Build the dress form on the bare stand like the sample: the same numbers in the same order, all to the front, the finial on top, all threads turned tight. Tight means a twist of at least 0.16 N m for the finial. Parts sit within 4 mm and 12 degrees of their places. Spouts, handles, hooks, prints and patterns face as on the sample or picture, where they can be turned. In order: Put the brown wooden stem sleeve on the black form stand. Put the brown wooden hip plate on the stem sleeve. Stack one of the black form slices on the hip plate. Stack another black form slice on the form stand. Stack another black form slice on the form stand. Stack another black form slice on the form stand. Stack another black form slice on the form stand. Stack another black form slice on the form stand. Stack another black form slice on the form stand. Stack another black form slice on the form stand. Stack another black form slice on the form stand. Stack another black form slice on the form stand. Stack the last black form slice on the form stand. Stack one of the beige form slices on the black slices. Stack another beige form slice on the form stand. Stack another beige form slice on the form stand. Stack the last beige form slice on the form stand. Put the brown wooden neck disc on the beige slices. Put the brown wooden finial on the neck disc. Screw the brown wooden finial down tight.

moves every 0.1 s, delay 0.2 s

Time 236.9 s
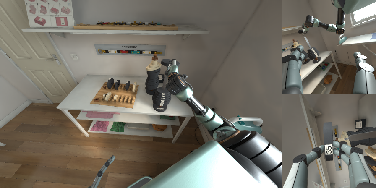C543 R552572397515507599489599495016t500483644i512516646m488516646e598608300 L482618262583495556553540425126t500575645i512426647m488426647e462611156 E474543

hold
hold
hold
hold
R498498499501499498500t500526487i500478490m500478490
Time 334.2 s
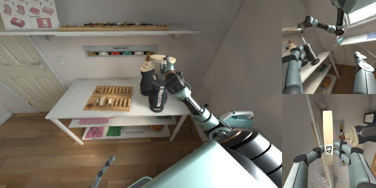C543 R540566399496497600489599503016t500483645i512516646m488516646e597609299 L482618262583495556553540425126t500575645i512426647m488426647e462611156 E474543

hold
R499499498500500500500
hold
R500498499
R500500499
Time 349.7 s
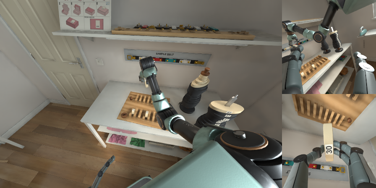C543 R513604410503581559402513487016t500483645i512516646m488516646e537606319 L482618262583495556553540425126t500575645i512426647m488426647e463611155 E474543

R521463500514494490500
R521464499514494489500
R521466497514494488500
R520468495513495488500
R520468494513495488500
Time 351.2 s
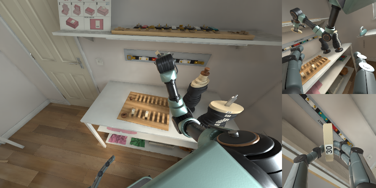C543 R537564407514529595430570489016t500483645i512516646m488516646e558612317 L482618262583495556553540425126t500575645i512426647m488426647e462611156 E474543

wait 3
R500499498
hold
R500498498
hold
hold
B497499498
B489495491
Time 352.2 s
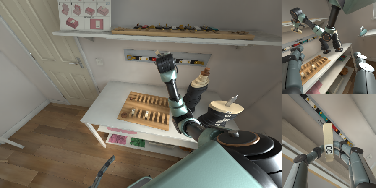C543 R538563407515529595429570489016t500483645i512516646m488516646e558611317 L482618262583495556553540425126t500575645i512426647m488426647e463611156 E474543

B477489482
B464484472
B454480464
R507498495 B447477458
B443476455
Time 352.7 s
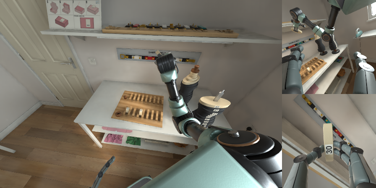C544 R538563406515529594430570489016t500483645i512516646m488516646e557611318 L483618261583494556553539425126t500575645i512426647m488426647e463610155 E474543

L498500501 B441476453
B441476454
B445477456
B453480462
B461483468
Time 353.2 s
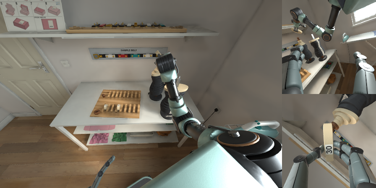C543 R538564406514529594429570489016t500483645i512516646m488516646e554611319 L482618262583495556553540425126t500575645i512426647m488426647e461611157 E474543

B473488478
B485493487
hold
hold
hold
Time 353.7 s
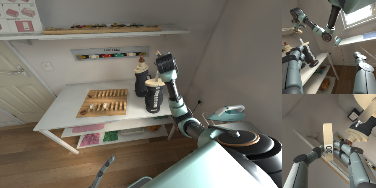C543 R537563407514529595429570489016t500483645i512516646m488516646e556612318 L481618262583495556553540425126t500575645i512426647m488426647e460611157 E474543

hold
hold
hold
hold
hold
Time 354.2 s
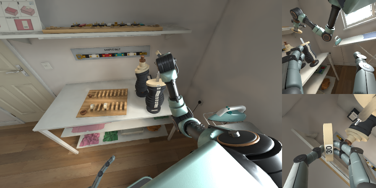C543 R538563406515529595429570489016t500483645i512516646m488516646e558611317 L482618262583495556553540425126t500575645i512426647m488426647e462611156 E474543

hold
hold
R503495496502499497500
R505490494505498493500
R507487492507497489500
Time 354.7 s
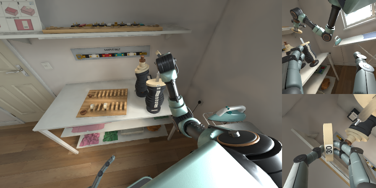C543 R538563406515529595430570489016t500483645i512516646m488516646e558611317 L482618262583495556553540425126t500575645i512426647m488426647e463611156 E474543

R507486491508497487500
R506487490509496485500
R504489490509495484500
R502492490508495484500
R500495491508495484500
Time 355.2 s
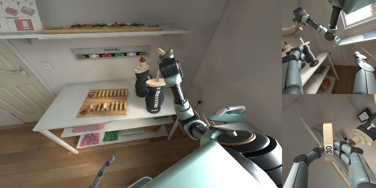C543 R541557403513513598448585496016t500483645i512516646m488516646e566613314 L482618262583495556553540425126t500575645i512426647m488426647e462611156 E474543

R498499492507494483500
R496504493506493483500t500526487i500478490m500477489
R494511495504492483500
R493517496503491484500
R492524498501490486500
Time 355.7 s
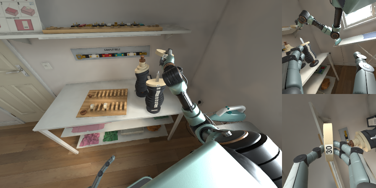C543 R540557399504498600476597503016t500483645i512516646m488516646e580614307 L482618262583495556553540425126t500575645i512426647m488426647e462611156 E474543

R492529499500490487500
R494528500498492490500
R497522501498495494500
R498512501
R499504499499499499500
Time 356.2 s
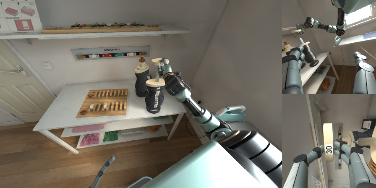C543 R535570399488499599499600501016t500483645i512516646m488516646e595611299 L482618262583495556553540425126t500575645i512426647m488426647e462611156 E474543

hold
hold
R500509500
R500518500499501500500
R500523500
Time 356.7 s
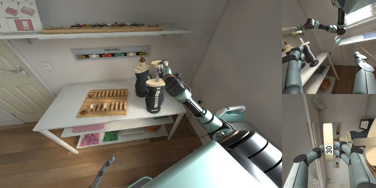C543 R535573400486500599500600500016t500483645i512516646m488516646e598610297 L482618262583495556553540425126t500575645i512426647m488426647e462611156 E474543

R500519500499500500500
R500512500499500500500
hold
hold
hold
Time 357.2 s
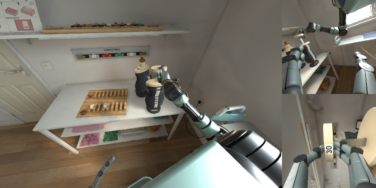C543 R536583400487502599500600498016t500483645i512516646m488516646e596614293 L482618262583495556553540425126t500575645i512426647m488426647e462611156 E474543

hold
hold
R499498499
hold
hold
R499499499
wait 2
